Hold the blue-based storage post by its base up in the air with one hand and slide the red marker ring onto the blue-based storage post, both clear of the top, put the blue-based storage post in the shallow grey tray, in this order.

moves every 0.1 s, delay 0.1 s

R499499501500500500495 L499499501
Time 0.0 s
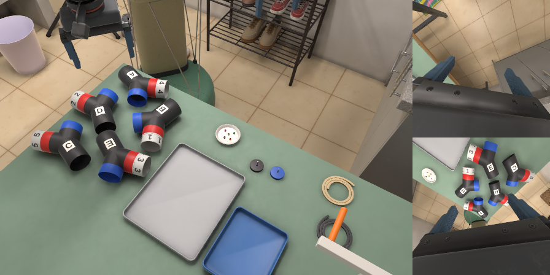C555 R442627394500600500404500471110e327589446 L553650474500600500596500530110e641614562

R503501501499500500500 L499499497501499500500
R508505502498499499482 L499500492502498500495
R518512503496498498500 L498503482504495501500
R528520503493498498485 L498505470506492502489
R537527504492497497500 L497507460508489504500
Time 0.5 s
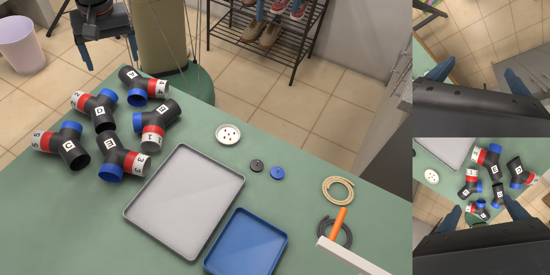C555 R449632395502600494405500469076e331591443 L553652466498600506593500536099e639615554

R543530505491496497484e527510484 L497508454509488504495
R545532506490496496500e529510484 L496509451509487505500
R545531507489496496485e531511484 L496508451508487505495
R545531507489497495500e532514484 L496508451508487505500
R546531507489496495485e533516484 L495508450508486506494
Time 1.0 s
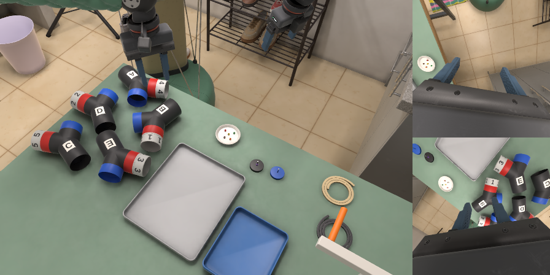C555 R470647397508597479407500463045e341594437 L552657443487597519584500555089e632617537

R545532506490496495500e534515485 L495509449508486507500
R544532506490496495488 L496509450508487507495e475509460
R544532506490496495500 L496508450507487507500
R543534506490496495495 L496507450507486508494
R539535505490496495500 L495508450506486508500
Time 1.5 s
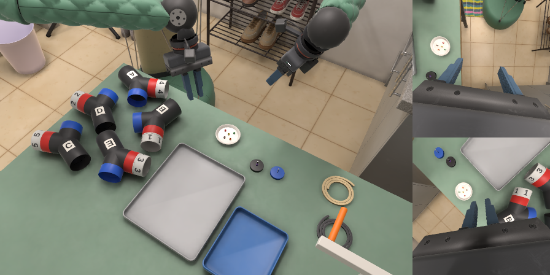C555 R494665399517591463410500457012e358601430 L550662416469591529568500573072e621621517

R535537505490496495500 L495509448506486509496
R528534504492497495500 L495510449505486509500e464514460
R521529504493498496500 L495512450505486509496e461516461
R514520503495498497500 L495514451505485510500e459517462
R508512502497499498500 L494519453504485510500
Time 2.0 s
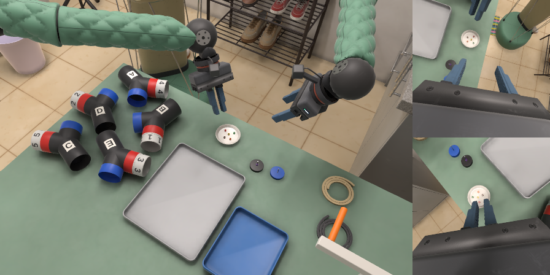C555 R511684401526583451412499452013e372613426 L548669386445578528545499589064e602629496

R503506501 L495523457503486510500
R501501501499500499500 L495526463503487510500
R500499501 L496527470502489509500
L497523477501491507500
L498515486500493504500
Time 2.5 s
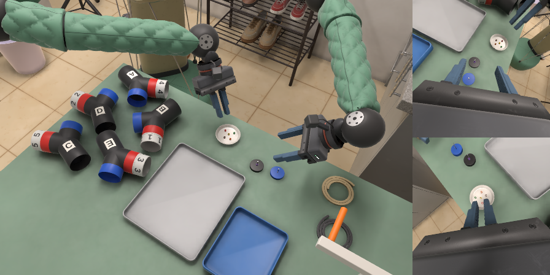C555 R512686401528582450412500452013e373615426 L546681368428567520527499596064e588638486

L498508492500495502500
L499504497
L499501499
hold
hold
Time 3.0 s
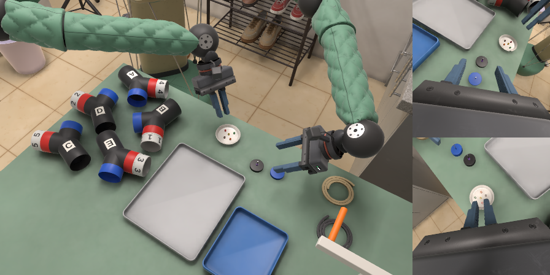C555 R512686401528582450412500452013e373615426 L546685364425565516521500598064e584641483

L499498501500500501500
hold
hold
R499498501 L499498502
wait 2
R499497502
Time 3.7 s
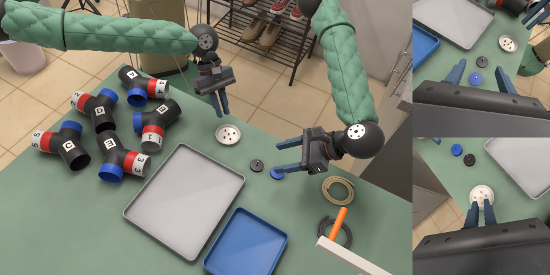C555 R512686401528582450412500452013e373615426 L546685364425564516521500598064e583641483

hold
hold
R499498501
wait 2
R501502500 L500502502
R502507499 L500507502
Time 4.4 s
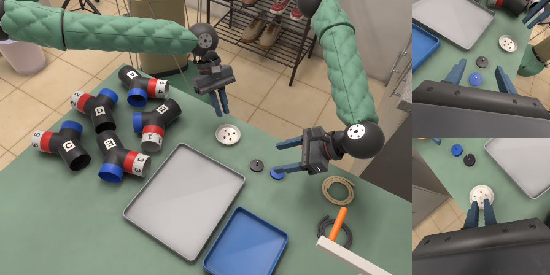C555 R512686402528582450412500452013e373614426 L546685364425564516521500598064e583641483

R503514497 L501515501
R504520495 L503521500
R505523494 L504524500
R505522495 L503522501e471506485
R504517498 L500517502
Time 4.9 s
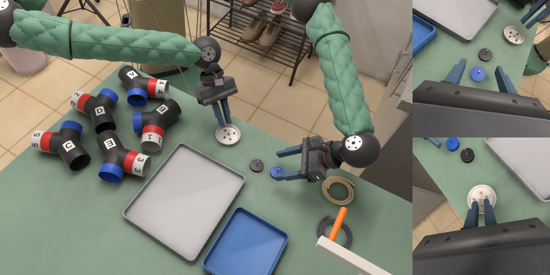C555 R514695399528582450412500452013e376620425 L547696363425564516521500598064e579645482

R501512500 L500511502
R499507501 L499508503
R499504501 L499505503
R500502501 L499502503
R500501501
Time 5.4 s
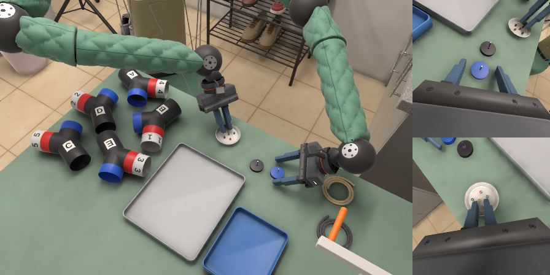C555 R515701398528582450412500452013e377624425 L548702363425564516521500598064e577647481

L499499502
hold
hold
hold
R499499500
R499500500500500500487 L499498503500500499464
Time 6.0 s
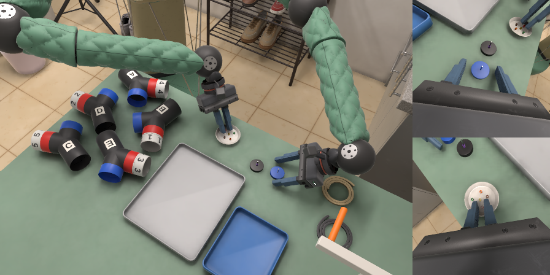C555 R515701398528582450412500452013e377624425 L548702363425564516521500598064e577648481

hold
hold
R500498501
hold
hold
R499498501 L499497503
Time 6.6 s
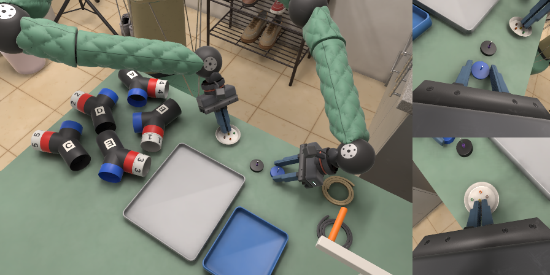C555 R515702398528582450412500452005e377624425 L548702363425564516521500598039e577647481

R499493501 L499492503
R500486501 L499484502
R500475498500498500500 L495471502500502500500
R498466493500496500500 L488463503500504500500
R496463482500492500500 L472466504500505500500
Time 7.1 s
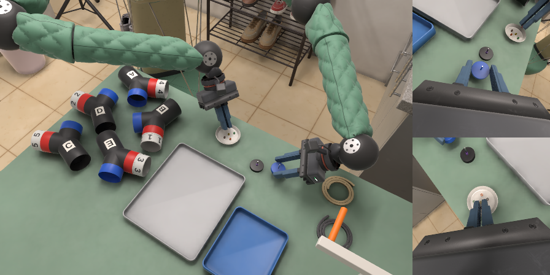C555 R514693396529582451414500449005e375619425 L546692363426565518524500597039e579643481

R495465471500487500500 L458474505500506500500e477492485
R494467464500485500500 L452481504500507501500e472494484
R493468462500485499500 L454483504500507501500
R494471466500485499500 L460487504500506500500
R495473469500487500500 L466488504500505500500
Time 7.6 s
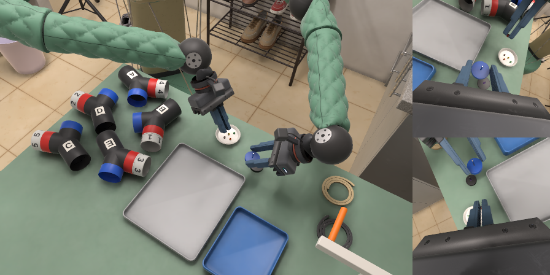C555 R512676379541582460430500429005e367610427 L524683365428564527535500594039e574640478

R498477475500489500500 L475490504500503500500
R501481478499490500500 L480492504499502501500
R505488481499491500500e513504497 L486494503499502501500
R509496485500493500500e518506496 L492496503
R512501489500496500500 L496497502
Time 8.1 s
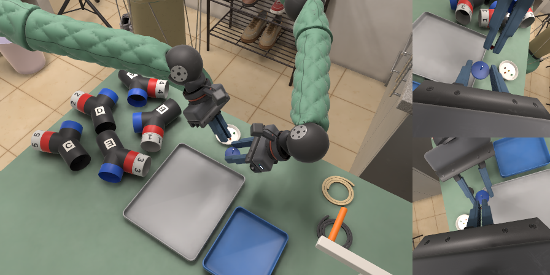C555 R512669368547582467442500418005e367608427 L514680366429564530539500592039e572640476

R512502493499497500500
R509502496499498500500
R505501499
L500497502
hold
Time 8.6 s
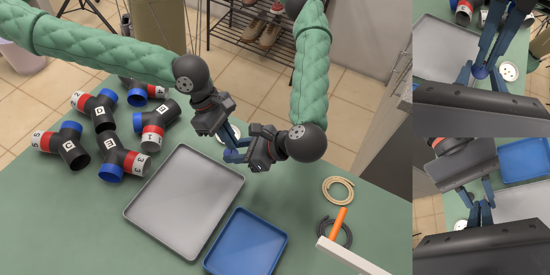C555 R516671364548582468445500416005e372610426 L514680366429564530539500592039e572640476

hold
L500499502
hold
hold
R501498501
hold
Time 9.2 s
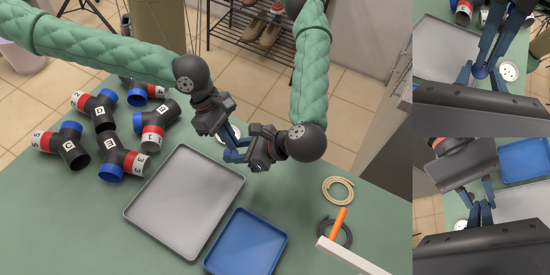C555 R516671364548582468445500416005e372610426 L514680366429564529539500592039e572640476

hold
R500499502
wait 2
R500501501
R500503501
R500504501
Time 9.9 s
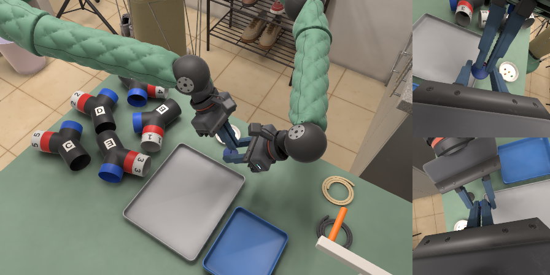C555 R517672364548582468445500416005e372610426 L513680366429564530539500592039e572640476

R501502501
R501501501
hold
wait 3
R499499501
R499500501
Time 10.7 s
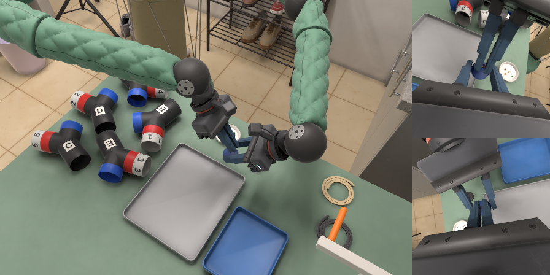C555 R517673364548582468445500416005e372611426 L513680366429564530539500592039e572640476

R500501501
hold
R500500502
R500500502
hold
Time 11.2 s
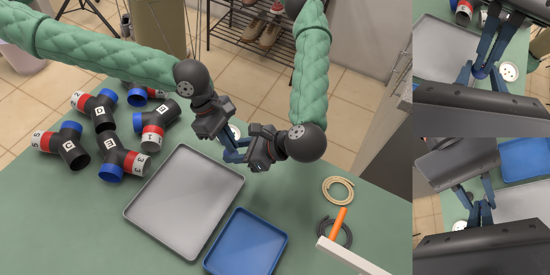C555 R516674364548582468445500416005e372611426 L513680366429564530539500592039e572640476

R501499501
hold
hold
hold
R500501502
R500504502
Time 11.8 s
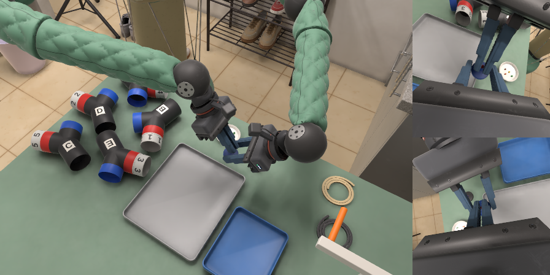C555 R517674364548582468445500416005e372612426 L513680366429564530539500592039e572640476

R500506502
R500506501
R500505501
R500503502
R500501502
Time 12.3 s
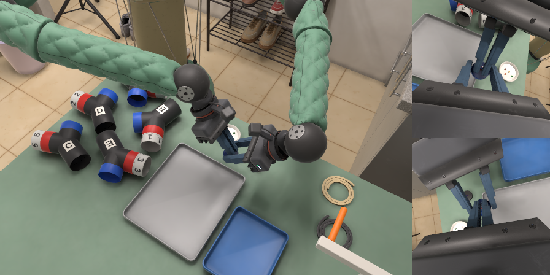C555 R516678364548582468445500416005e372614426 L513680366429564530539500592039e572640476

R500500501
hold
hold
R500498502500500500510
R500498502500500500505
hold
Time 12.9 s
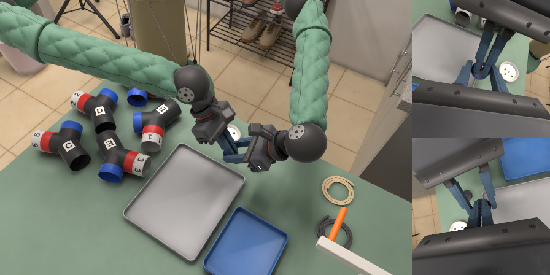C555 R516679364548582469445500416012e372614426 L513680366429564530539500592039e572640476

hold
hold
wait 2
R498494503
R494488505
R489479509
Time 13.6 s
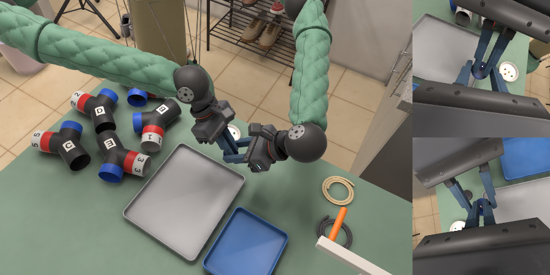C555 R516677365548582469445500416010e370613426 L513680366429564530539500592039e572640476

R485473513
R481469519500502500500 L496499500500499500500
R479469525500504500500 L490500496500497500500
R479474531500505500500e482486506 L481502490500493500500e475502488
R480477534501507501500 L474505485500490500500e472502486
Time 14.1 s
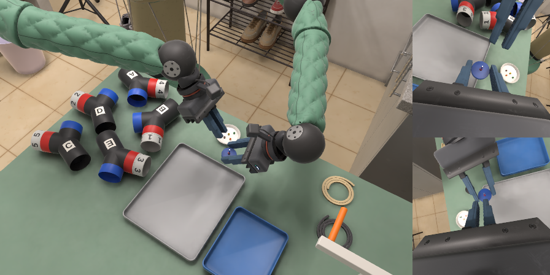C555 R506664374547581466442500418010e358604430 L510680364428564527536500593039e570640475

R483482530501507501500 L467507482500488500500
R487485525500505500500 L463510479500486500500
R491490517500503500500 L467517481500487500500
R495493511500502500500 L475523486499490500500
L488527493499494500500
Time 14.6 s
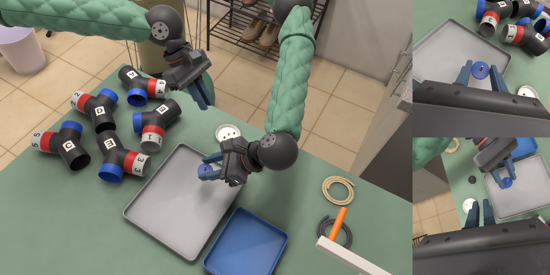C555 R499656385544582462435500424010e352600432 L495686355424564514517499598039e562643472

R501498503 L495527499
L499523502
L501518502e477507492
L501511502
L501505502
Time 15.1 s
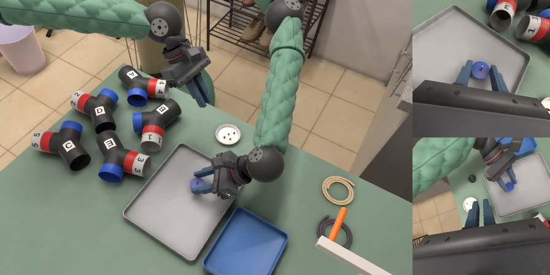C555 R499656386544582462435500424010e351599432 L491700352424564509512500599039e558650472

hold
hold
hold
R500499502
L500499502500500500521
hold
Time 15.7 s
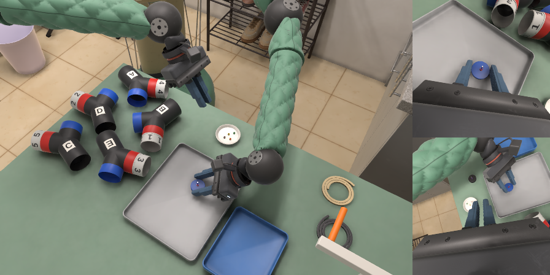C555 R499656387544582462435500424010e351600432 L491701352424564509512500599039e558650472

R501498501
L501498502
L501497502
L501492502
L500485502
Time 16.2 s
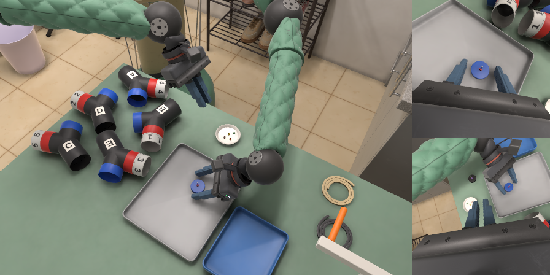C555 R499656386544582462435500424010e351600432 L491701352424564509512500599060e558650472

L501475502
L503466503
L510458506
L517456509e508481499
L524458510
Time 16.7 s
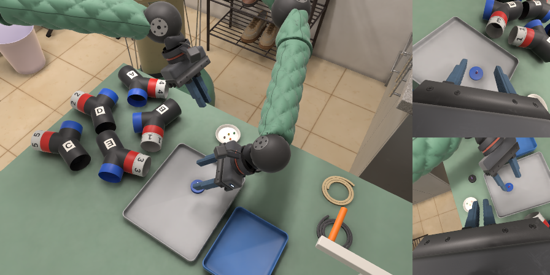C555 R499656386544582462435500424010e351600432 L494686354424564509512500599060e563645473

L524460511
L521468510
L517473508
L510483506
L507489505
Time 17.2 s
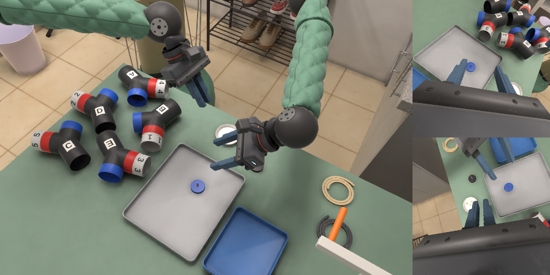C555 R499656386544582462435500424010e351600432 L504669358424564509512500599060e574637477

L504494503
hold
hold
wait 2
L500497502
L500496503
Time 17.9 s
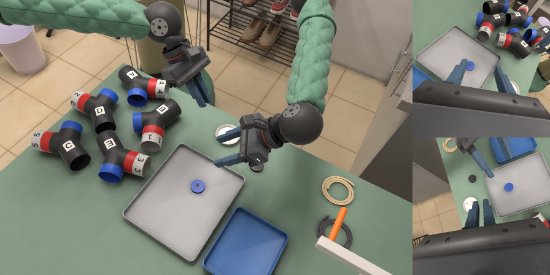C555 R499656387544582462435500424010e351600432 L506667358424564509512500599060e576636478

hold
hold
hold
hold
hold
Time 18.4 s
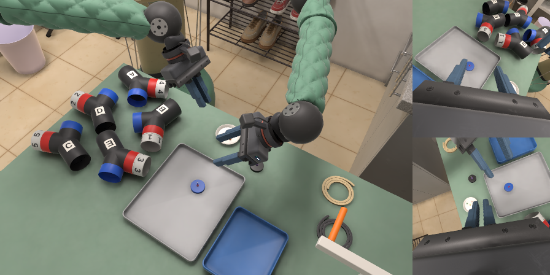C555 R499656386544582462435500424010e351600432 L506667359424564509512500599060e576636478

hold
hold
hold
hold
hold
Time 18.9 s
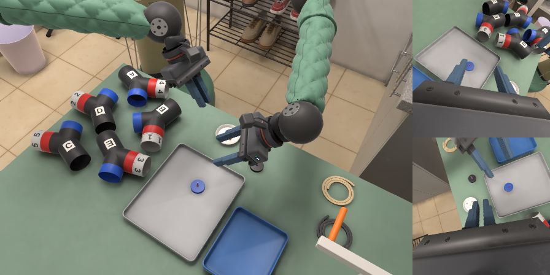C555 R499656386544582462435500424010e351600432 L506667359424564509512500599060e576636478

done
